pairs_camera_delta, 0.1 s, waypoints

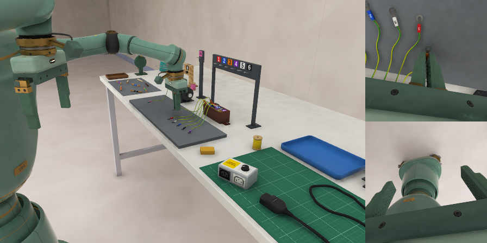R -278 -21 572, 0 92 38, -10 38 -92, 110. L -23 -61 1128, 4 91 41, -48 -34 81, 4. Base. Camera 416, 0 -92 -38

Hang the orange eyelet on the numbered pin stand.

R: position x=-1 y=-1 z=+0 rotation rx=+0.1 ry=+0.0 rz=+0.1 | L: position x=+9 y=-52 z=-21 rotation rx=+3.7 ry=+17.8 rz=+4.1 grip=-4 | base forward=+0 left=-1 turn_left=+0.0
